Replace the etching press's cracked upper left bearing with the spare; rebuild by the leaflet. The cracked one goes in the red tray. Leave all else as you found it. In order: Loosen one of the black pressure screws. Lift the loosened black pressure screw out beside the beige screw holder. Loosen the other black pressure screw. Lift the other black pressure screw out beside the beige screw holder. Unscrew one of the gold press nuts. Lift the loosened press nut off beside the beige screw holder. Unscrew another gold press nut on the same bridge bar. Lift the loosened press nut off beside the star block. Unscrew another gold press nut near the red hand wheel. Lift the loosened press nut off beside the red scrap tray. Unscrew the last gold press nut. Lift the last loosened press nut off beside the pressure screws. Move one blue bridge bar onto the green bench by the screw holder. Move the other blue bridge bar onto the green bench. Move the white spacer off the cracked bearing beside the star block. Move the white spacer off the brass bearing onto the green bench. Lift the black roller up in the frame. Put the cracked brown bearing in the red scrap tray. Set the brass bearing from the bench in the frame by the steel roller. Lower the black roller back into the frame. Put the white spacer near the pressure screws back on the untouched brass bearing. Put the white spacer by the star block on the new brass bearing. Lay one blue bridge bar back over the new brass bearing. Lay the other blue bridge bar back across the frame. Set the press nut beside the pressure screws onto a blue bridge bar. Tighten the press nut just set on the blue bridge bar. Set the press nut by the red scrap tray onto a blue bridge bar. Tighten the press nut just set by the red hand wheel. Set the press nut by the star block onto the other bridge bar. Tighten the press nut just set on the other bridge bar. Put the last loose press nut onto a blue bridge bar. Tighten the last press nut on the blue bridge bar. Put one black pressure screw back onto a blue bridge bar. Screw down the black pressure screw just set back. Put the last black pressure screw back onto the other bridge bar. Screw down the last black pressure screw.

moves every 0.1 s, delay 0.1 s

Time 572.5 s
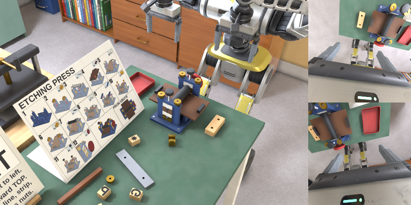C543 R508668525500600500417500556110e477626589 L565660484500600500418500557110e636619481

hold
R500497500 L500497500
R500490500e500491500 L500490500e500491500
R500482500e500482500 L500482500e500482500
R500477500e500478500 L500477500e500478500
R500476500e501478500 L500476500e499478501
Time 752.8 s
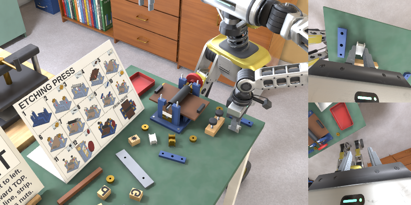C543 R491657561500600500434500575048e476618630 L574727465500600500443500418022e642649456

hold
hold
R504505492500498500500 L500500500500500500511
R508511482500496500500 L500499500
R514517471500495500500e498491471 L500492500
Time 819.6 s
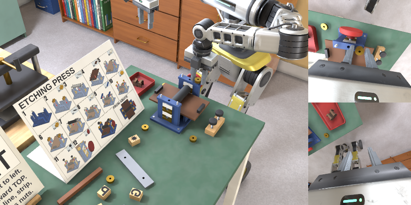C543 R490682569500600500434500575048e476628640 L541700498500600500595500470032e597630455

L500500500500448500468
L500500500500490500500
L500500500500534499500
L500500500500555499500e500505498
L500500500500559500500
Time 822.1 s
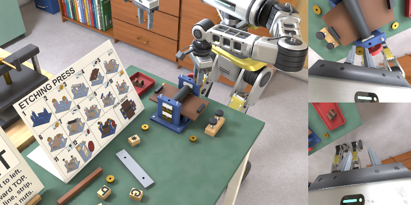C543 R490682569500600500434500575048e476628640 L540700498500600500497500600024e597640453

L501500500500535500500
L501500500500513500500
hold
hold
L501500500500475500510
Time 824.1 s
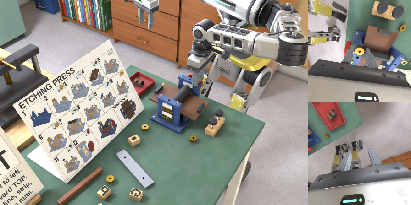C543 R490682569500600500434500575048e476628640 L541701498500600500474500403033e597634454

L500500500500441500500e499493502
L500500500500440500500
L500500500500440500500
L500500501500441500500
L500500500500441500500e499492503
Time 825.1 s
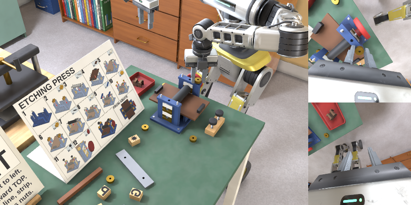C543 R490682569500600500434500575048e476628640 L541700498500600500600500510024e597629456

L500500500500555500500
L500500500500560500500
L500500500500560500500
L500500500500559500500e501503499
L500500500500559500500
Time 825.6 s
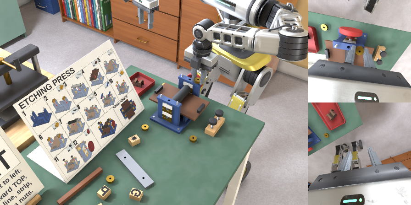C543 R490682569500600500434500575048e476628640 L541700498499600500564500423024e597632455

L500500500500560500500
L500500500500560500500
L500500500500560500500e500504499
L500500500500559500500
L500500500500559500500
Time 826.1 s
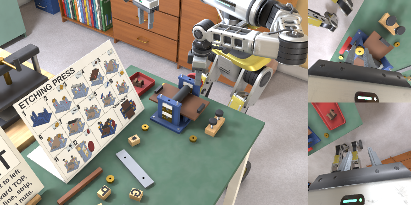C543 R490682569500600500434500575048e476628640 L541701498500600501459500409024e597635454

L500500500500560500500e500503499
L500500500500560500500
L500500500500559500500
L500500500500559501500
L500500500500560501500e500503500
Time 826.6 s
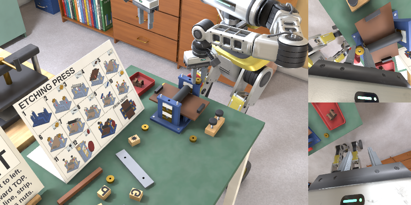C543 R490682569500600500434500575048e476628640 L541701498500600500400500496024e597637454

L500500500500560500500
L500500500500560500500
L500500500500559500500e499503500
L500500500500559500500
L500500500500560500500
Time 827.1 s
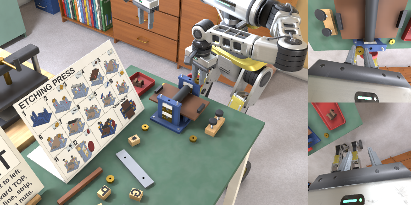C543 R490682569500600500434500575048e476628640 L541701498501600500453500588024e597639453

L500500500500560500500e501501499
L500500500500555500500
L500500500500535500500
hold
hold
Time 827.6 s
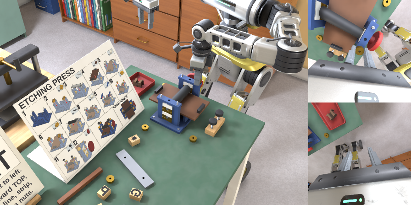C543 R490682569500600500434500575048e476628640 L541701498500600500537500593024e597640453

hold
L500500500500475500510
L500500500500450500508
L500500500500441500500e501496500
L500500500500441500500
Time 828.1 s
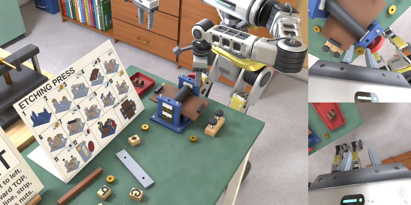C543 R490682569500600500434500575048e476628640 L541701498501600500480500598032e597639453

L500500500500441500500
L500500500500440500500e500495501
L500500500500440500500
L500500500500441500500
L501500500500441500500e501495501
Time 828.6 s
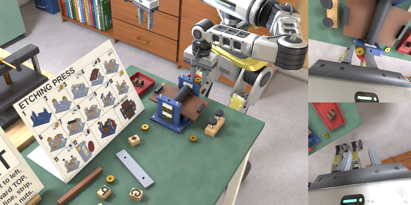C543 R490682569500600500434500575048e476628640 L541701498501600500403500525032e597638454

L500500500500440500500
L500500501500440500500
L500500500500440500500
L500500500500441500500e501493501
L500500500500441500500
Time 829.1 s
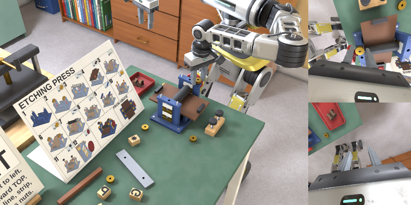C543 R490682569500600500434500575048e476628640 L541701498500600501428501431032e597635454

L500500500500440500500
L500500500500440500500
L500500500500441500500e499493502
L500500500500441500500
L500500500500440500500
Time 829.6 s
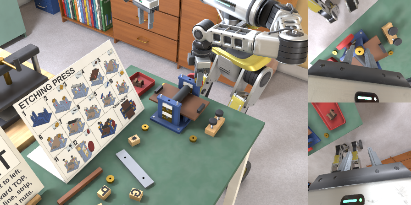C543 R490682569500600500434500575048e476628640 L541701498500600500530500405032e597632455

L500500500500440500500
L500500500500441499500e497493503
L500500500500441499500
L500499500500440500500
L500500500500448500468
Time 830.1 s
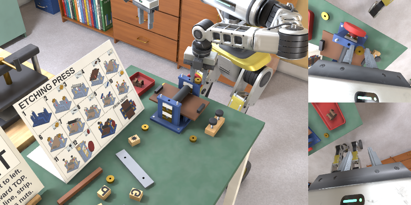C543 R490682569500600500434500575048e476628640 L541701498500600500599500485032e597629455

L500500500500490500500
L500500500500535500500e500501500
L500500500500556500500
L500500500500559500500
L500500500500559500500
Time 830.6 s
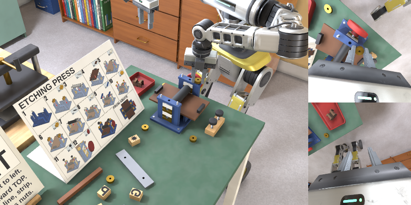C543 R490682569500600500434500575048e476628640 L541701498500600500591500459024e597631455

L500500500500560500500e501505498
L500500500500560500500
L500500500500560500500
L500500500500560500500e500504499
L500500500500559500500
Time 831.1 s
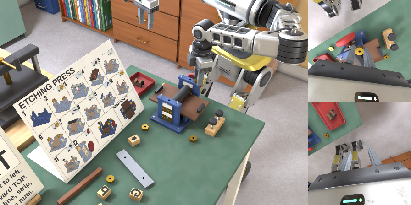C543 R490682569500600500434500575048e476628640 L541701498500600500503500400024e597634454

L500500500500559500500
L500500500500560500500e501502499
L500500500500560500500
L500500500500560500500
L500500500500560500500
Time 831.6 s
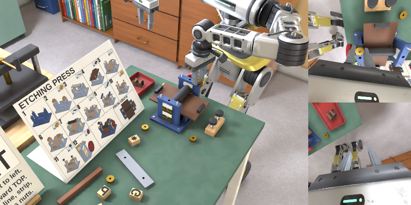C543 R490682569500600500434500575048e476628640 L541701498500600500412500453024e597636454

L500500500500559500500e499503500
L500500500500559500500
L500500500500560500500
L500500500500561500500e501502499
L500500500500561500500
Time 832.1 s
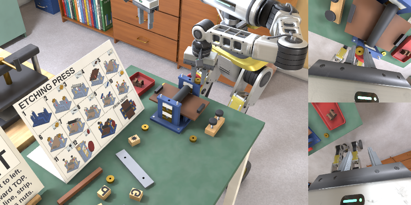C543 R490682569500600500434500575048e476628640 L541701498500600500419500558025e597638453

L501500501500561500500
L501500500500561500500
L500500500500561500500e498502501
L500501500500557500500
L500501500500536500500
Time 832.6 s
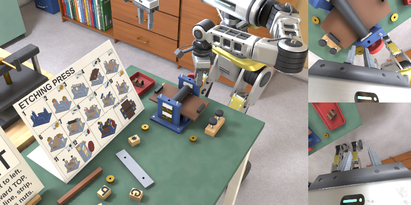C543 R490682569500600500434500575048e476628640 L541701498500600500516500599026e597640453

L500500500500514500500
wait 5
L499501501
hold
hold
hold
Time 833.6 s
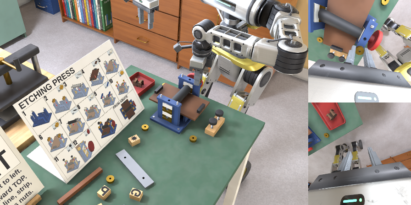C543 R491682569500600500434500575048e476628640 L541701498500600500538500593024e597640453

L499501501500500500514
hold
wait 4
L500501500
hold
L501498500
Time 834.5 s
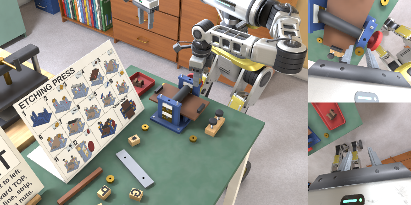C543 R490682569500600500434500575048e476628640 L540701498500600500538500593038e597641453

L500493500
L500488500
L500485500
L497484502500487500500
L493485506500465500500e491486505
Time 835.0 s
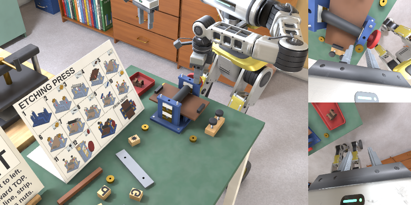C543 R490682569500600500434500575048e476628640 L540696498500600500535500594038e597638454

L486489512500450499500e481486508
L478493519500445500500e471487512
L472499525500444500500e464489516
L469506529500444500500e459493520
L467515530500444500500e459498522
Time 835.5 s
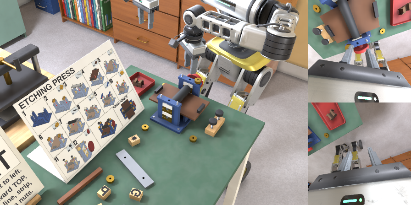C543 R490682569500600500434500575048e476628640 L530692508501600500445500583038e581631461

L466524530500444500500e459503524
L469533527500445501500e463508524
L474542523500447501500
L481545517500452501500
L488543511500461501500
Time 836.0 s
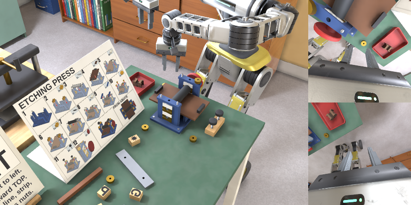C543 R490682569500600500434500575048e476628640 L514709522501600500400501497038e561637474

L493536506501471501500
L497527502501480501500
L499516500500489501500
L501507500500496500500
L500501500500499500500
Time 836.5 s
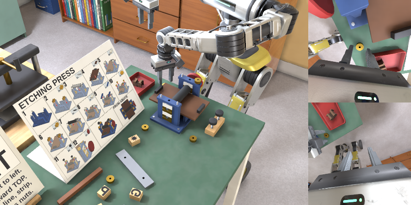C543 R490682569500600500434500575048e476628640 L511724525500600500410500457038e558644476

L500500500
hold
L500504500
L500512500
L500515500
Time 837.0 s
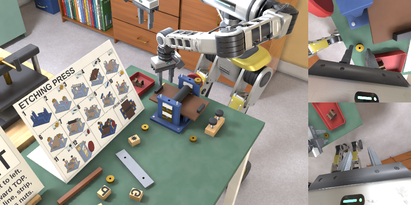C543 R490682569500600500434500575048e476628640 L511726525500600500410500457038e558645476

L500511500
L500506499
L500503500
L500501500500500500462
hold
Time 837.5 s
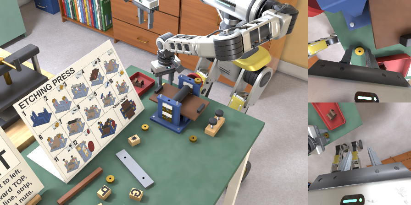C543 R490682569500600500434500575048e476628640 L511729524500600500410500457024e558647476

hold
hold
L500497500
L500493500
L500484499500490500500
L501472498500471500500
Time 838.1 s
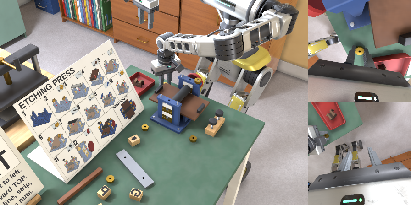C543 R490682569500600500434500575048e476628640 L511727524500600500411500455023e558645476

L503464496500456500500
L506463494500449500500e510473495
L509465491500447499500e513472494
L511468489500447499500e516473493
L512472488500447500500
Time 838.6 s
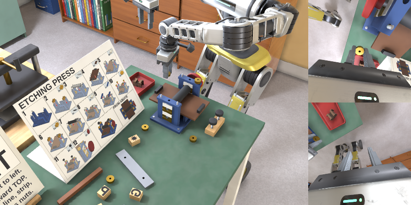C543 R490682569500600500434500575048e476628640 L515707520500600500486500401023e565631472

L512475487500446500500
L512478486500446499500
L513482485500447499500
L513486486500447500500
L513490487500446500500e518481498
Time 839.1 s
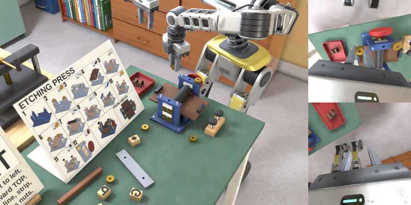C543 R490682569500600500434500575048e476628640 L521697514500600500569500428023e575621468

L511494488500446499500
L509497489500447499500
L507500492500447500500
L505504495500447500500
L503506497500459499500
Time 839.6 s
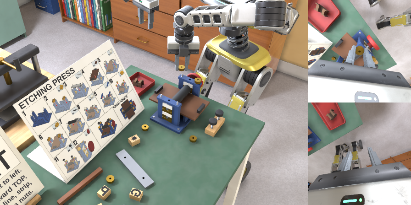C543 R490682569500600500434500575048e476628640 L526695508500600500598500520023e581614469

L501505499500480500500
L500503500
L500501500
hold
hold
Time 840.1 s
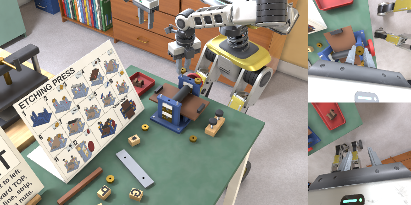C543 R490682569500600500434500575048e476628640 L527696508500600500589500546023e581613469

L500502499
L500504499
L500505499
L500505500
L500506500
L500508500
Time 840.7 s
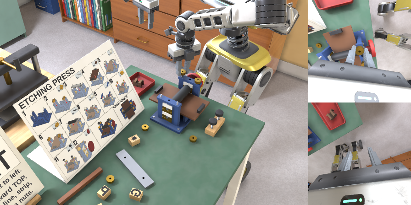C543 R490682569500600500434500575048e476628640 L526699507500600500589500546023e580614469

hold
hold
hold
L500502500500524500500
L500502500499548500500
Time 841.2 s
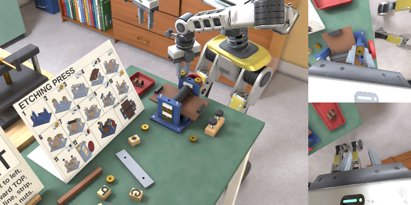C543 R491682569500600500434500575048e476628640 L527700507500600500597500523023e580616468

L500502500500557500500e500511494
L500502500500558500500
L500502500500559500500
L500502500500559500500
L500502500500559500500
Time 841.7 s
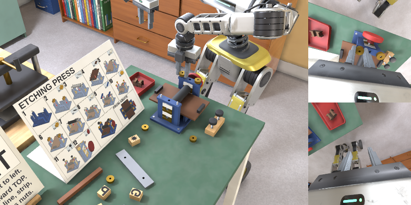C543 R491682569500600500434500575048e476628640 L526700507500600500566500425023e580622465

L500502500500559500500e500509496
L500502500500559500500
L500502500500559500500
L500502500500559500500
L500502500500558500500e500508497
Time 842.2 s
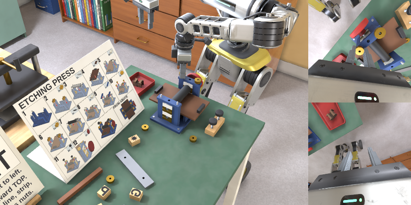C543 R490682569500600500434500575048e476628640 L526700507500600500474500403023e580627463

L500502500500558500500
L500502500500559500500
L500502499500559500500
L500502499500559500500e500507498
L500502499500559500500
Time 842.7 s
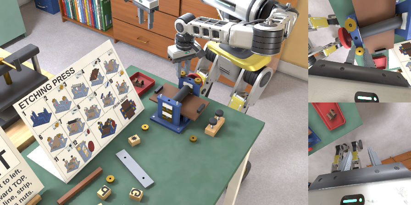C543 R490682569500600500434500575048e476628640 L527700507500600500402500478023e580631461

L500502499500559500500
L500502499500559500500
L500502499500559500500e499506499
L500502499500558500500
L500502499500558500500
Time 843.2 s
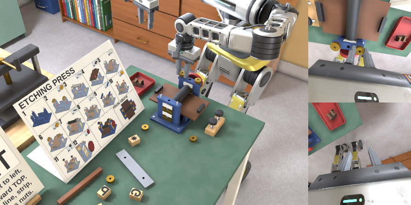C543 R491682569500600500434500575048e476628640 L527700507500600500435500576023e580635460

L500502499500559500500
L499502499500559500500e500504499
L499502499500559500500
L499502499500555500500
L499502499500534500500
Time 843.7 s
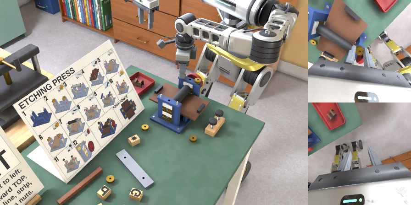C543 R491682569500600500434500575048e476628640 L527700507500600500536500593023e580638460

L500502500500513500500
hold
hold
L499501500500475500510
L499500500500450500509e500494501
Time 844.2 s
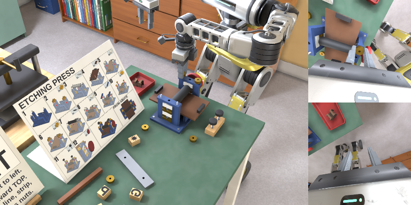C543 R491682569500600500434500575048e476628640 L526701507500600500523500597033e580638460

L500500500500441500500
L500499500500441500500
L500500500500440500500e501493501
L500500499500440500500
L500499500500441500500
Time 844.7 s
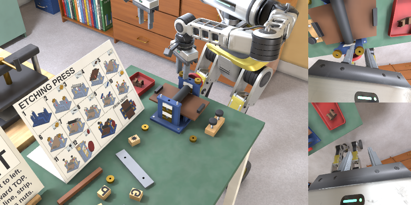C543 R490682569500600500434500575048e476628640 L526700507500600500430500571032e580635461

L500499500500441500500
L500500500500440500500e501492501
L500501500500440500500
L500500500500440500500
L500500500500441501500e501492502
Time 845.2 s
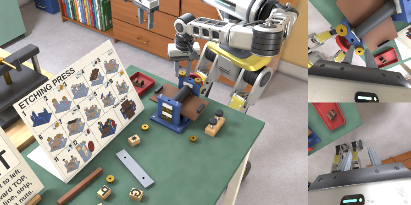C543 R490682569500600500434500575048e476628640 L526700507501600500405501467032e580631461

L500500500500441501500
L500500500500440500500
L500500501500440500500e499490504
L500500500500441500500
L500500500500441500500
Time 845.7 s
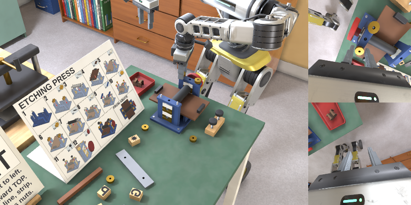C543 R490682569500600500434500575048e476628640 L526700507500600500499500400032e580626463

L500500500500440500500e500489504
L500500500500440500500
L500500500500441500500
L500500500500441500500e500488506
L500500500500440500500
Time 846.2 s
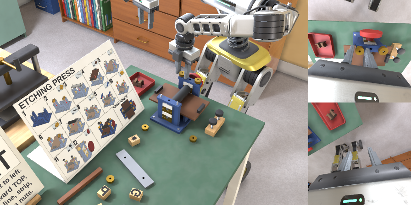C543 R490683569500600500434500575048e476628640 L526700507500600500584500445032e580621466

L500500500500440500500
L500500500500449500468
L500500500500490500500
L500500500500534500500
L500500500500555500500e501509494
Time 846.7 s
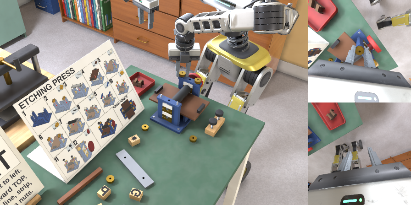C543 R490682569500600500434500575048e476628640 L527700507500600500599500483025e580619467

L500500500500560500500
L500500500500560500500
L500500500500559500500
L500500500500559500500
L500500500500559500500e500508497
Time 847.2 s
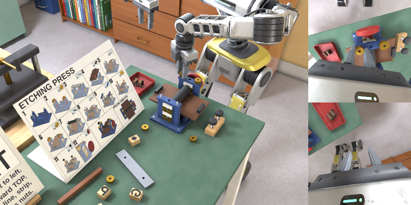C543 R490682569500600500434500575048e476628640 L526701507500600500528500404025e580625463

L500500500500559500500
L500500500500559500500
L500500500500560500500
L500500499500560500500e500507498
L500500499500559500500
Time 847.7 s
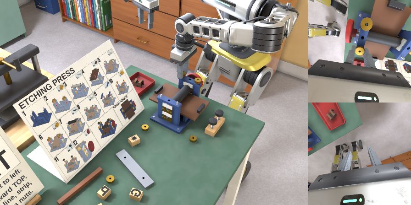C543 R490682569500600500434500575048e476628640 L526701508500600500426500433025e580630462

L500500499500559500500
L500500499500559500500
L500500499500559500500e499506499
L500500499500559500500
L500500499500559500500
